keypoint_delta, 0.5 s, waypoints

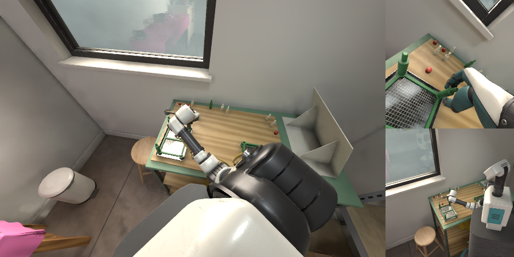R -16 614 515, 1 100 1, 24 -1 97, 18, tips 15 29 124, 24 63 125, 6 62 126, -10 43 56, -22 42 51. Base. Head -40 52. Camera 705, 0 79 62, 100 0 0

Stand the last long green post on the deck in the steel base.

R624459523464498496482498523t500494500i499509500m500510500r500498509l500498507 B500500500
